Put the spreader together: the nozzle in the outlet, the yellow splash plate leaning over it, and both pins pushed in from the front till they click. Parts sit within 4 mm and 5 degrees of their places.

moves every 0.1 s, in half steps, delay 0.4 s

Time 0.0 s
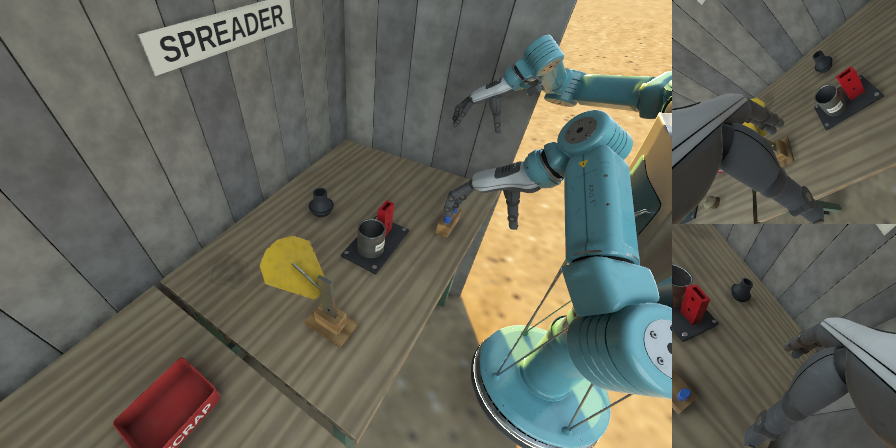C544 R600616472500600500410500543096t515488623i521606624m504606625e672603501 L570611370500600500590500457096t515512623i521394624m504394625e581590292

hold
B500505500
B501518500
B501534500
B501545500
B501547500
B501540500
B501527500
B502511501
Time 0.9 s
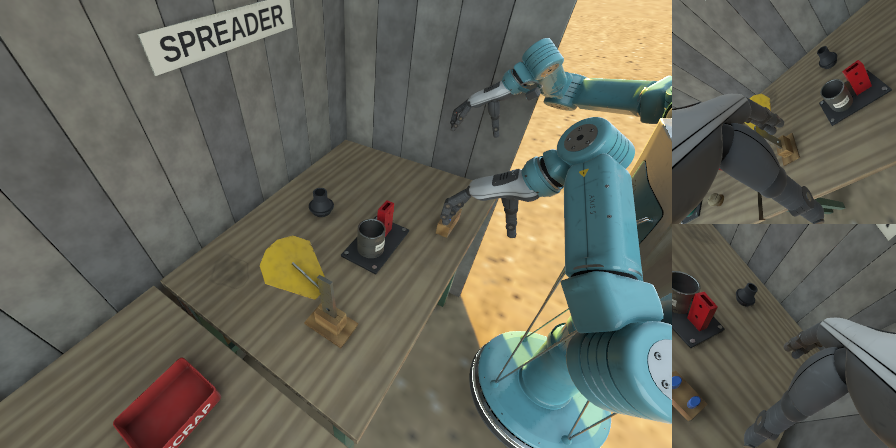C544 R595616463500600500410500543096t515488623i521606624m504606625e669603494 L565611361500600500590500457096t515512623i521394624m504394625e577590285

B508504507
B519508518
B532517530
B542524540
B548528546
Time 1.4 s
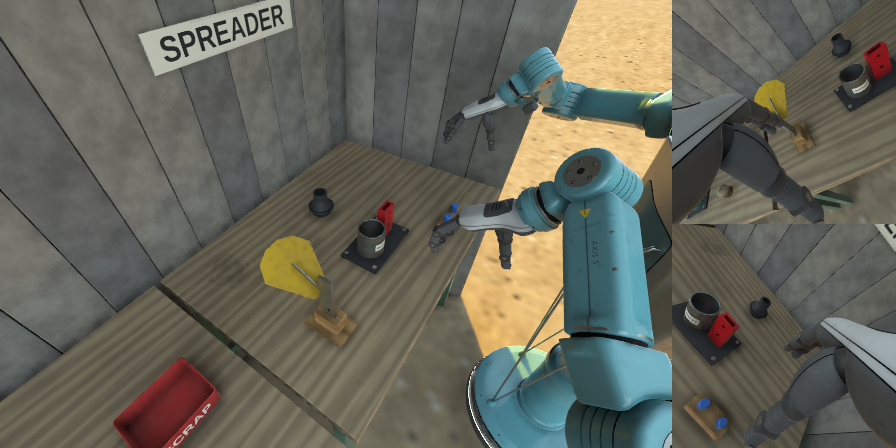C544 R587616448500600500409500542096t515488623i521606624m504606625e660603478 L557611346500600500590500457096t515512623i521394624m504394625e569590269

B550529548
B548528546
B542525541
B534520533
B523514523
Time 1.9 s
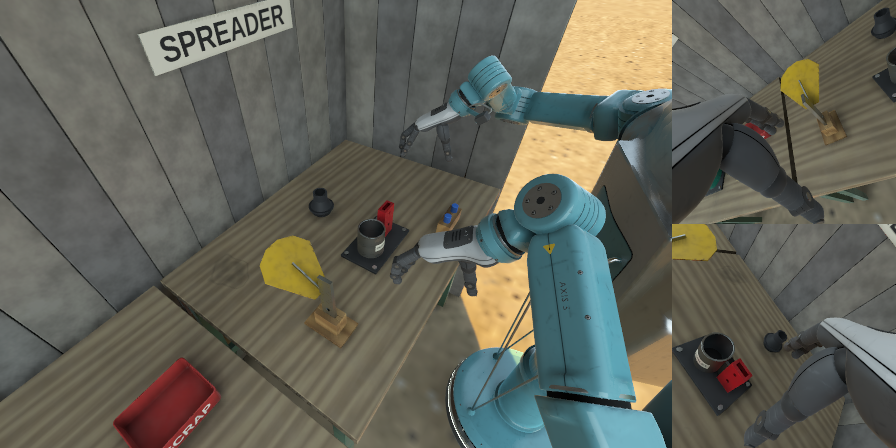C544 R546616432500600500404500528096t515488623i521606624m504606625e614603472 L533611326500600500596500472096t515512623i521394624m504394625e556590251

B510506511
hold
hold
hold
hold
